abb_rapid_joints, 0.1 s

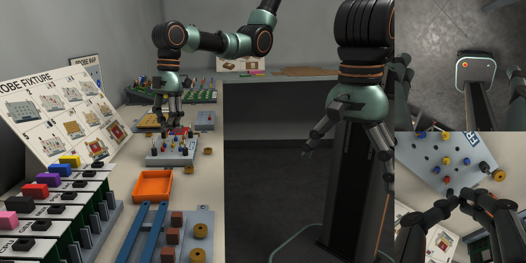R joints 25 3 77 5 -91 -99, 587 -249 109, 16 4 -99, -16 99 2, 0, tips 0 -10 144, 12 8 146, -12 6 145. L joints 13 -10 93 -10 -106 89, 484 183 114, 0 0 -100, 0 -100 0, 126, tips 0 75 145, 12 -74 147, -12 -74 147. Torso joints 880. Base. Camera 941 367 348, -56 -75 -35, -79 61 -5
T_ROB_R: MoveAbsJ [24.5,3.0,76.5,5.4,-91.4,-99.3], vmax, fine, tool0;
T_ROB_R: g_MoveTo 0.0;
T_ROB_R: Set_thumb [0.0,-10.0,144.0];
T_ROB_R: Set_index [11.5,8.0,145.6];
T_ROB_R: Set_middle [-11.5,6.1,145.2];
T_ROB_L: MoveAbsJ [13.1,-9.5,93.4,-9.6,-106.5,89.4], vmax, fine, tool0;
T_ROB_L: g_MoveTo 126.1;
T_ROB_L: Set_thumb [0.0,75.1,145.4];
T_ROB_L: Set_index [11.5,-74.1,146.5];
T_ROB_L: Set_middle [-11.5,-74.1,146.5];
Set_torso [880.1];
Set_base [0.0,0.0,0.0];

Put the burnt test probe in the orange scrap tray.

T_ROB_R: MoveAbsJ [25.3,-0.2,74.1,4.0,-83.5,-74.0], vmax, fine, tool0;
T_ROB_R: Set_thumb [0.0,-5.8,142.2];
T_ROB_R: Set_index [11.5,4.0,143.9];
T_ROB_R: Set_middle [-11.5,3.3,144.0];
Set_base [0.0,-0.1,0.0];
